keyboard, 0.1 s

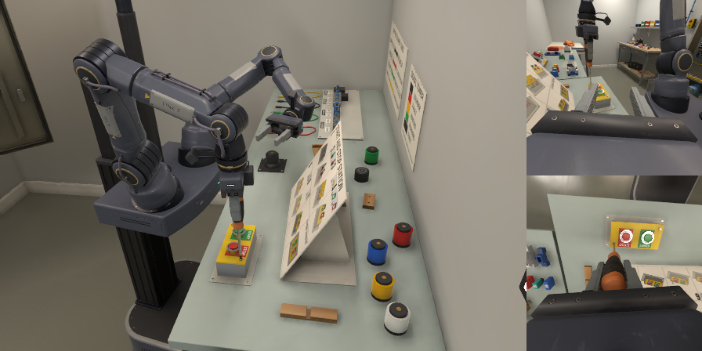R -86 557 758, 0 100 0, 2 0 100, 32. L -8 539 1092, -55 8 -83, -83 0 55, 56. Base. Camera 769, -2 52 85, 100 4 0

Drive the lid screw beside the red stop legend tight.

R> s1 e10 x32
